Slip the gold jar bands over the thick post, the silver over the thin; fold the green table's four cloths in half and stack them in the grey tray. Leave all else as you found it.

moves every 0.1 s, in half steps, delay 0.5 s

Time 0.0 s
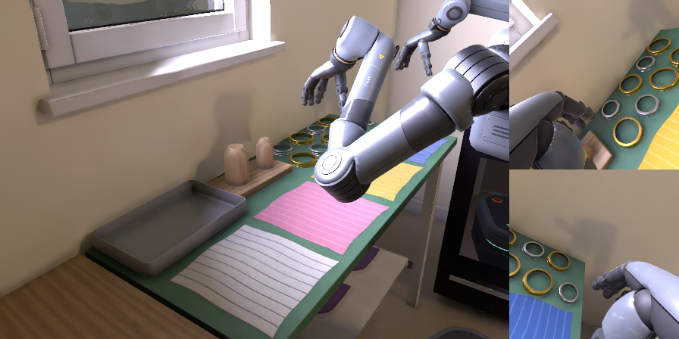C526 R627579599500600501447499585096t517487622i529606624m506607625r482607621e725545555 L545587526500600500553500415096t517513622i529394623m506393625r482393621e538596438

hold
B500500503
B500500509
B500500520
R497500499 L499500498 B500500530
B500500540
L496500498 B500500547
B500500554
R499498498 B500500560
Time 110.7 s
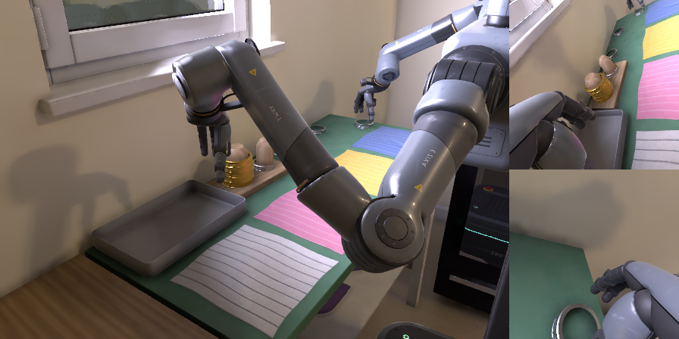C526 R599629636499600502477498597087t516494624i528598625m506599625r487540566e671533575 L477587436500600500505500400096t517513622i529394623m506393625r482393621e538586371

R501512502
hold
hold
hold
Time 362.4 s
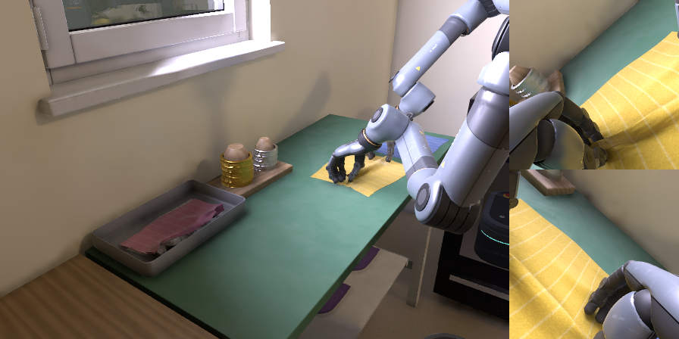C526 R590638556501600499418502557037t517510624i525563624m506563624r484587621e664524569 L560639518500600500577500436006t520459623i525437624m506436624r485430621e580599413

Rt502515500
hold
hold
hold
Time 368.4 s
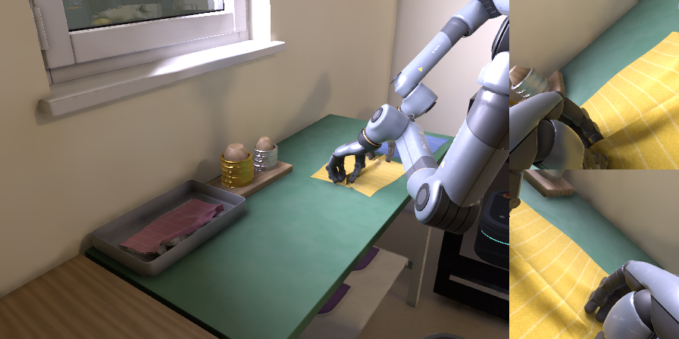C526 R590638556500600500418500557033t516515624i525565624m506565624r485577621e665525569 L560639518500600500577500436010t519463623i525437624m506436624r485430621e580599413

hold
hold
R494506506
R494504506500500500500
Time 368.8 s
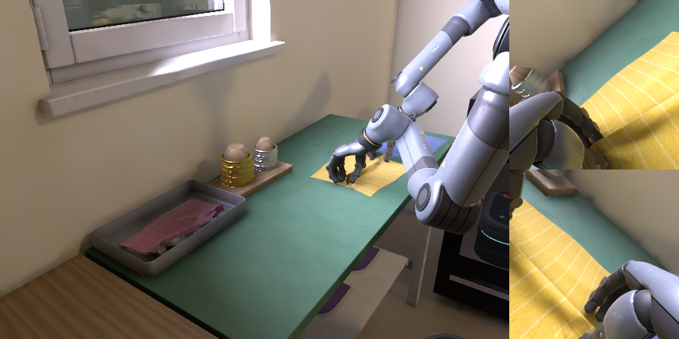C526 R591637555501600499418501557027t516522626i525566625m506566624r485577621e665524569 L560639518500600500577500436011t518464623i525436624m506436624r485430621e580599413

R496504505499500498500
R498502504499500498500
R498502504499502498500 Lt500500501
R497504502498502497500
hold
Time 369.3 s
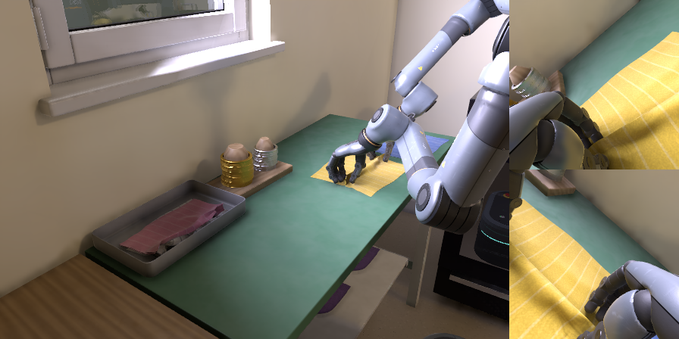C526 R591637555501600499418502557023t517526625i525566625m506566624r485577621e665524569 L560639518500600500577500436011t518464623i525436624m506436624r485430621e580599413

hold
Lt500501499
hold
Lt500501498
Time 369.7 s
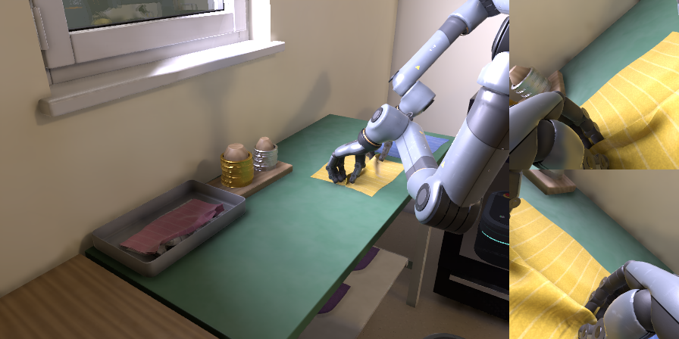C526 R590637555503600497418504557013t519535624i525564624m506565624r485577621e664523569 L560639518500600500577500436011t518464624i525436624m506436624r485430621e580599413

Lt500500499
Lt500500501
Rt498503500i500497500m500496500r500495500 Lt498500501i500504500m500504500r500505500
Lt498499501
R501504502t498504500i500496500m500496500r500495500 Lt498497500m500504500r500505500
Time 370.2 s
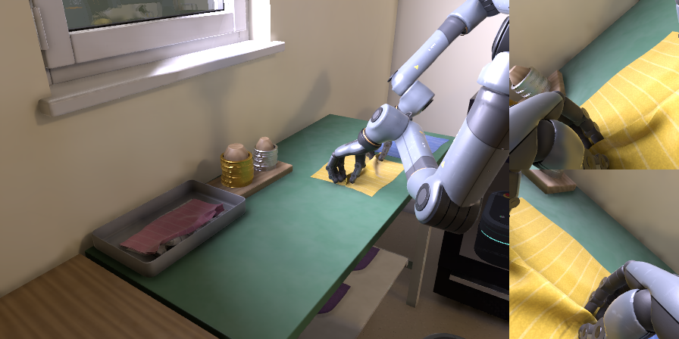C526 R590638555504600497418505557012t519535624i525564624m506565624r485577621e664523569 L560639518500600500577500436011t518464623i525436624m506436624r485430621e580599413

Rt499504500i500496500m500496500r500495500 Lt499496500i500505500m500504500r500506500
Rt499504500i500496500m500496500r500495500 Lt500495500i499505500m500504501r500505500
Rt500504500i500495500m500496500r500495500 Lt500495500i500501500m500504501r501506500
Rt500505500i499494500m500495500r500495500 Lt500495500m500505500r501506500
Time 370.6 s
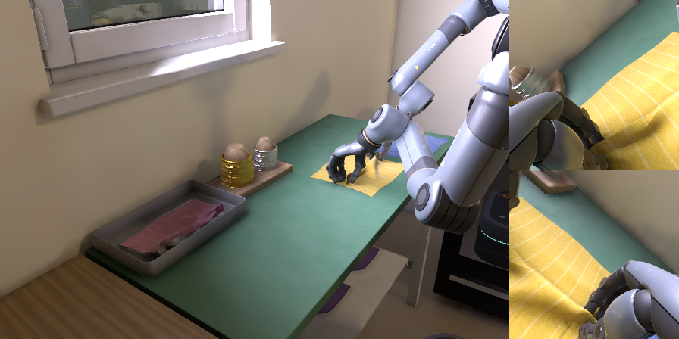C526 R590637555503600497418505557010t518536624i525563624m506563624r485575621e664523569 L560639518500600500577500436010t518464624i525437625m506438624r486432621e580599413

R504506500t500506499i500499499m500495500r500495500 Lt500495500m500506500r501506500
Rt500505499m500495500r500495500 Li500503499m500502499r501506500
R504506500t500503499m500493499r500495500 L502506496t502484494i499512497m500507497r501506500
Rt501510496i499492498m500496498r501491500 Lt504469484i498520492m500511494r500505500
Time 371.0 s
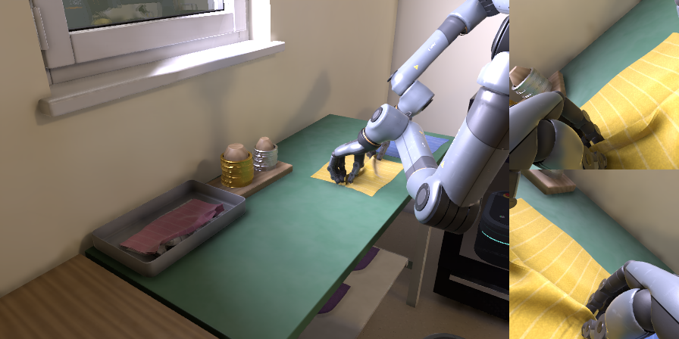C526 R590637556503600497418504557003t517540624i525561625m506559624r486568621e664523569 L560639518500600500577500436003t517461624i525439626m506443625r486439621e580599413

Rt503525489i499483495m500492496r501489500 Lt507461475i498524489m500515492
R504504500t506539479i498477491m500489493 Lt507461476
Rt507542476i498477489m500487493 L499506498m500514493
hold
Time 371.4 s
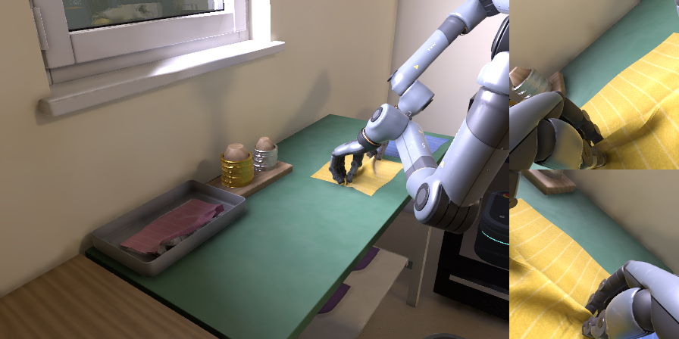C526 R590637556503600497418504557001t517542624i525561625m506556626r486562621e664523569 L560639518500600500577500436000t517458624i525440625m506443626r487446621e580599413

R500506500
Rt509539477 Lt507462477
R501504502
L499506498
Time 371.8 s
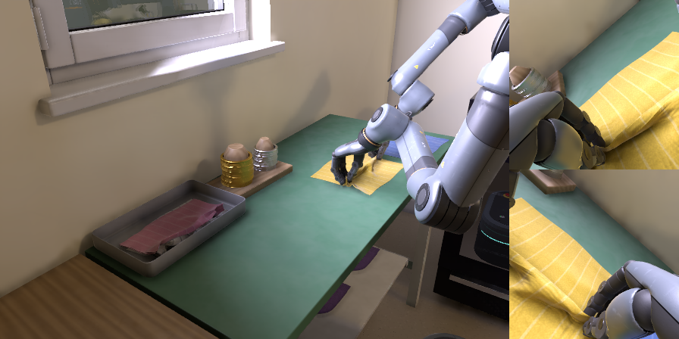C526 R590637556504600497418505557000t516542624i524556624m506558625r487551621e664523569 L560639518500600500577500436000t517456623i524443624m506445625r487450621e580599413

hold
L499508498
hold
L499506498
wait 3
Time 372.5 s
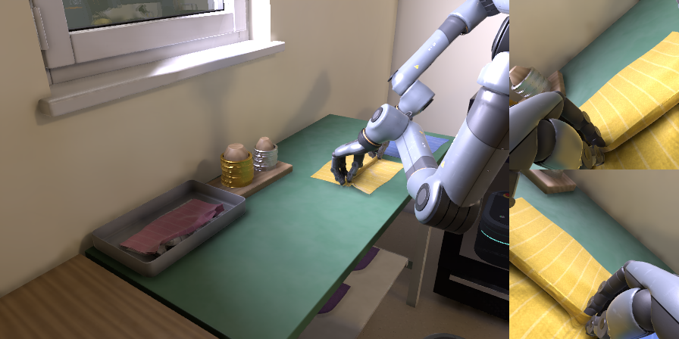C526 R590637555504600497418505557000t513544623i524555624m506558625r487551621e664523569 L560639518500600500577500436000t516456623i524444624m506445625r487450621e580599413

hold
L499508498
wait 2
R498500501 L499504498
R498496501 L499500498
R499492503 L499494498
R501486502 L499488498
R502484499 L499484498
R500482500 L500482500
R500482500 L500480500
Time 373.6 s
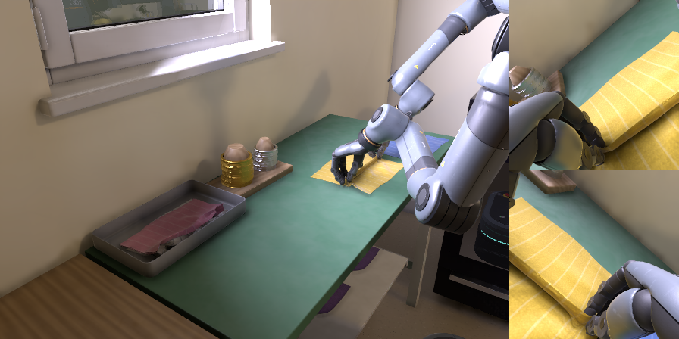C526 R590637555504600497418505557000t513545623i524555624m506559626r487551621e664523569 L560639518500600500577500436000t516456623i524444624m506445625r487450621e580599413

R500482500 L500480500
R500480500 L500480500
R500480500 L499480498
R500482500 L499482498
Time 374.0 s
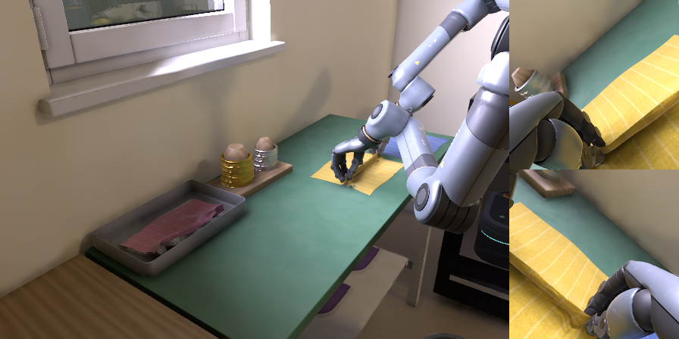C526 R590634555504600497418505557000t513545623i524555624m506559626r487551621e665521569 L560636518500600500577500436000t515456623i524444624m506445625r487450621e580599413

R500486500 L500486500
R501492502
hold
hold
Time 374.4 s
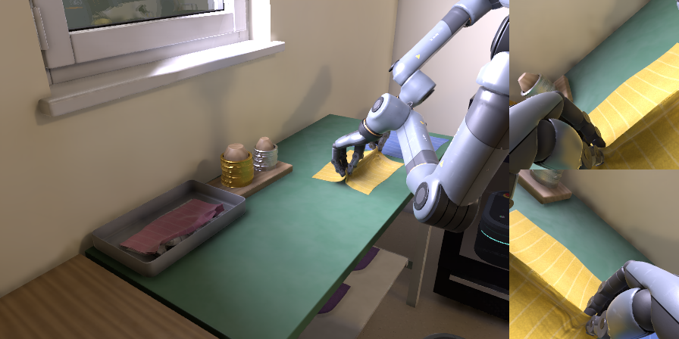C526 R590630556504600497418505557000t513545623i524555624m506559626r487551621e667518568 L560632518500600499577500436000t515456623i524444624m506445625r487450621e580599414

hold
R500490500 L499488498
R498476501501498502500 L499474498
R498462501502498503500 L500462500e488496507
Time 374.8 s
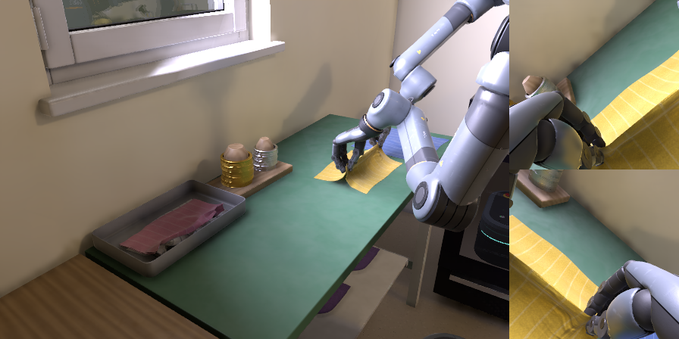C526 R590627556504600497418505557000t513545623i524555624m506559626r487551621e668516568 L560630518500600499577500437000t515456623i524444624m506445625r487450621e580599414

R498454501503500505500 L500454500501502502500e476492507
R497446502505500504500 L497444499e468490510
R491436501506498506500 L496434500501500502500e470488516
R488430500504498507500 L492428498504500502500e477490516
R485428498504500507500 L487428494505500504500
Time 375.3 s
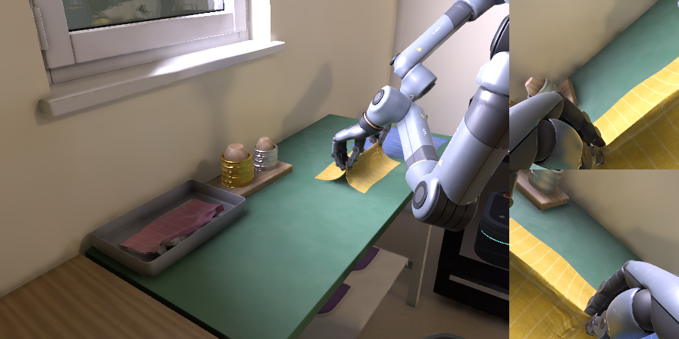C526 R590625556503600497418504557000t513545623i524555624m506559626r487551621e669515568 L560627518500600499577500436000t515456623i524444624m506445625r487450621e579599415

R477436488503500505500 L481434488503502505500
R471448478503500505500 L472446480503502505500e497498499
R462468464503504505500 L459464471503504505500
R457484451504508502500e436494506 L450482460504508502500
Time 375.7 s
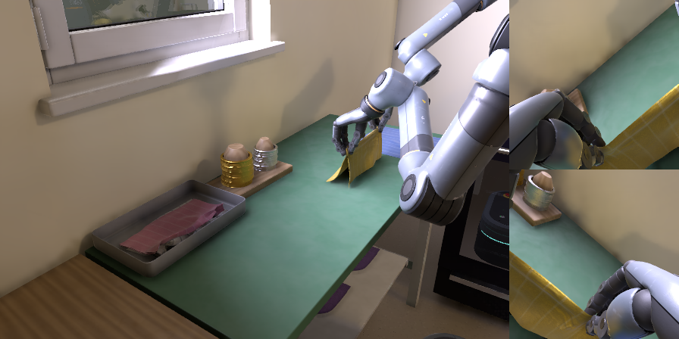C526 R589613556499600501417499556000t513545623i524555624m506559626r487551621e675509566 L559615518499600501577501436000t515456623i524444624m506445625r487450621e574597417

R453494442504508502500e419498504 L445492451504508502500
R450496439504508502500 L441496449504508502500
R451498438504508502500 L441498449502508503500
R454500439502508503500 L444500450502508503500
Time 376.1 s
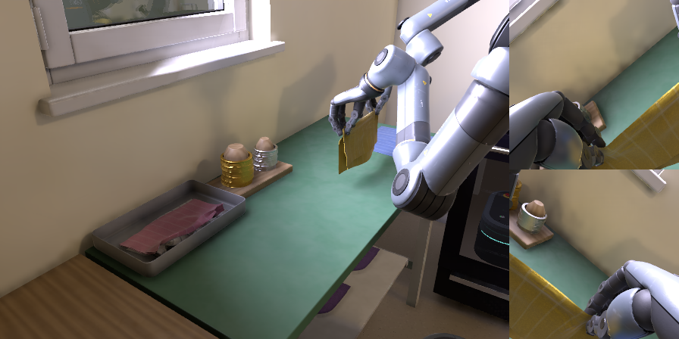C526 R584599554495600504417493556000t513545623i524555624m506559626r487551621e678504565 L555600516495600504576506435000t515456623i524444624m506445625r487450621e571596419

R454500439502508503500 L443500448504508502500
R454498439502508503500 L443498448504508502500
R451498438504508502500 L440498447502508503500
R452498440504508502500 L441500449502508503500
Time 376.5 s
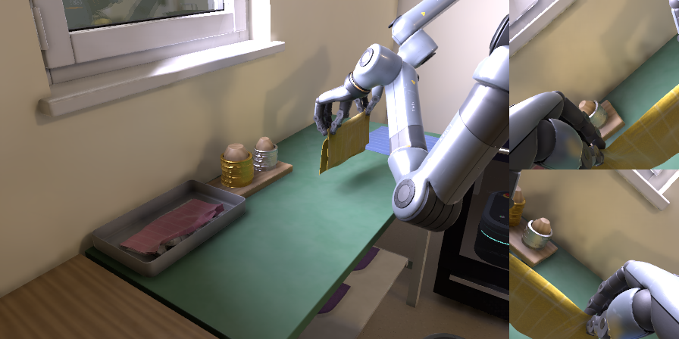C526 R574596542493600506421490561000t513545623i524555624m506559626r487551621e661504566 L543597506494600507572509431000t515456623i524444624m506445625r487450621e569595407

R454500439502508503500 L441498449504508502500
R454498439502508503500 L443498448504508502500
R454498439503508505500 L443500448502508503500
R451498438503506505500 L443500448502508503500
